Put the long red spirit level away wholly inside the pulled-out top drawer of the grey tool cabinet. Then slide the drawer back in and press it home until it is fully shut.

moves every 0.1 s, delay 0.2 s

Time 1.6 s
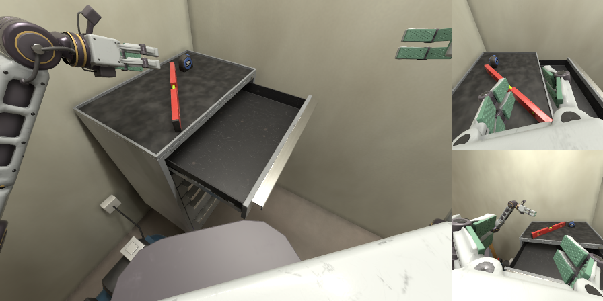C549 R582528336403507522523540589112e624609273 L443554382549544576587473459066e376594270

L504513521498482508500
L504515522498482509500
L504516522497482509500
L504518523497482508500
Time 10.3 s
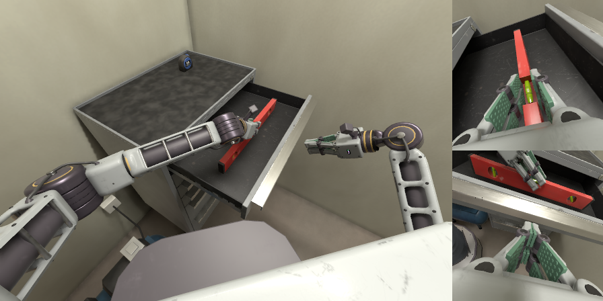C549 R574619357433562542553500585000e610625241 L525621389544557570585500447022e413590297

L499501498
L499503499
L499503499
L499503498
L499503498
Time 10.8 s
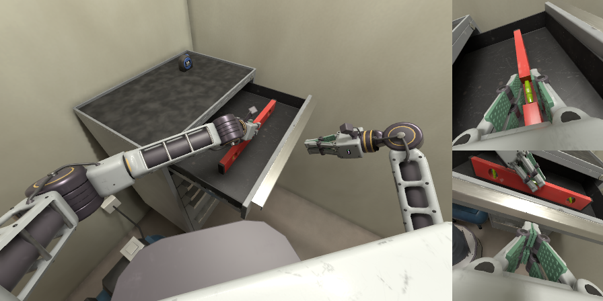C549 R574619357433562542553500585000e610625241 L525622389544557570585500447022e413591297

L499503499
L499497498
L499497499
hold
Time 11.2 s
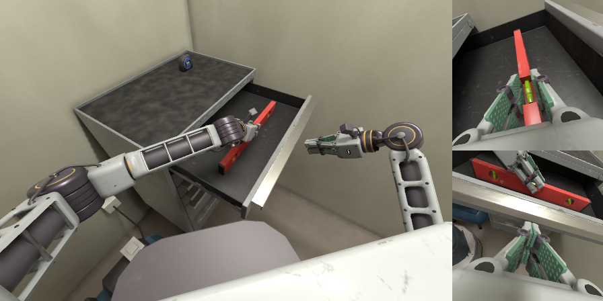C549 R574619358433562542553500585000e610625242 L525624389544557570585500447022e413592297

hold
hold
hold
L499498498500500500528
hold
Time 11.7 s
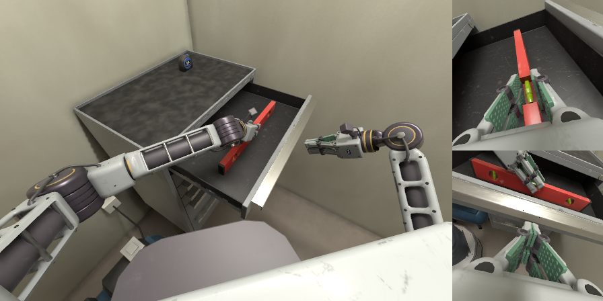C549 R574619357433562542553500585000e610625241 L525624389544557570585500447022e413592296

hold
L499499499
hold
hold
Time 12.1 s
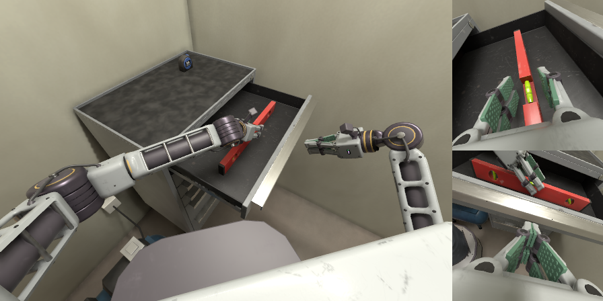C549 R574619358433562542553500585000e610625241 L525623389544557570585500447050e413592297

L497483496501500500540
R498498499 L495466492501500500540
R494499498 L492455488500500500540
R489501497 L489454485500500500540
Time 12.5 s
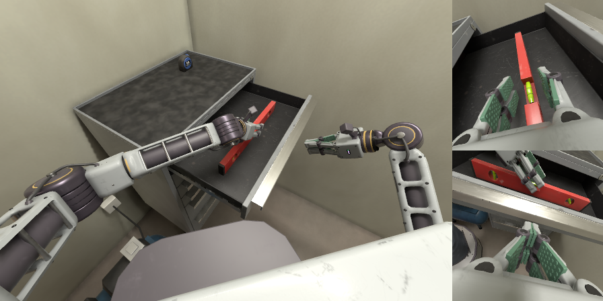C549 R574619357433562542553500585000e610625241 L524619388544556570585500447054e413591297

R486502497 L484456481500500500533e481482501
R485502498 L480460476
R483501503 L474466471
R481499508 L471473467
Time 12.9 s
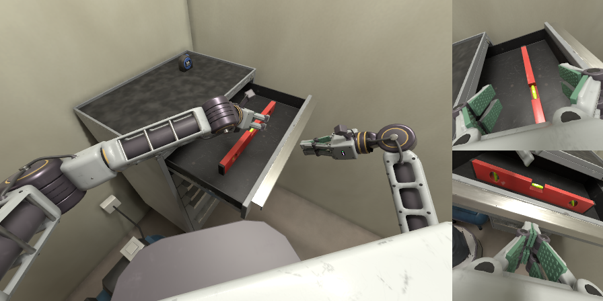C549 R569620357433562542553500585000e609625241 L519601381544556570585500447112e406585297

R476498514501500501500 L468480465
R470499518501500502500 L466485465
R464499522501500502500e491506526 L466488465e466494479
R462499523501500502500e488507528 L469490468e469492479
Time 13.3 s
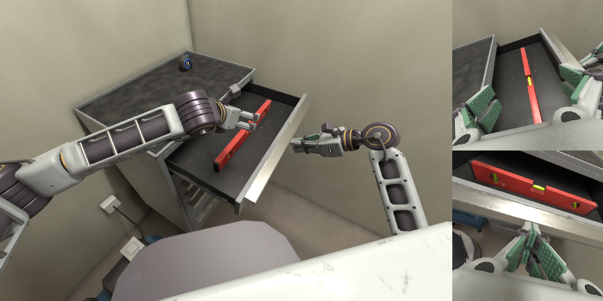C549 R561621362433561542553500585000e608626245 L506591368544556570585500447112e392581292

R460499524502500502500e487506529 L474491472
R460499525e487505530 L480492477
R460499525501500502500e484505531 L489495486
R461499524501500502500e482504530
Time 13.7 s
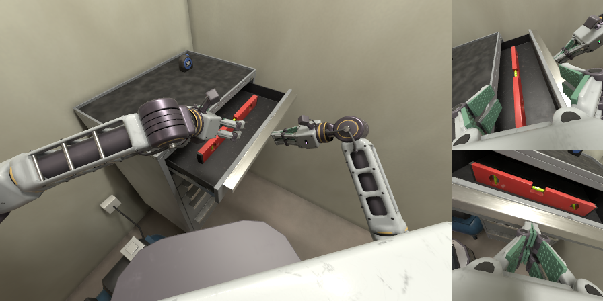C549 R545621372432559543553500585000e605628256 L495587355544556570585500447112e379579283

R461499524501500502500e480504529
R461499524502500502500
R463499523
R465499521501501502500
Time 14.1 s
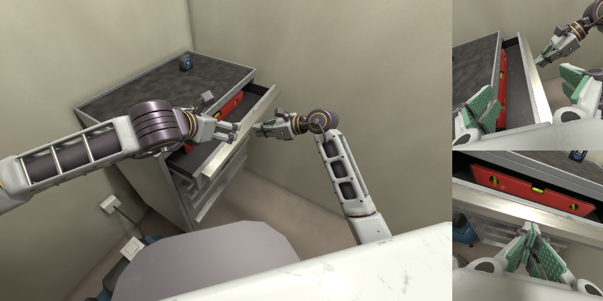C549 R528622383430557544553500585000e597630268 L493586353544556570585500447112e376578281

R468499519501501502500
R472498516
R477498513501500501500e482500516
R481498511e483500512
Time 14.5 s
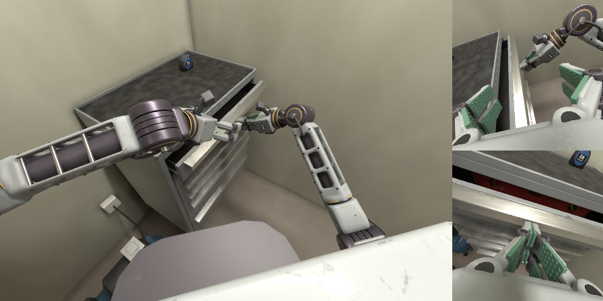C549 R514622392429555545554500584000e589630278 L494586353544556570585500447112e377578281

R486498508501500501500
R489498506
R493498504 L499499499
R495498502
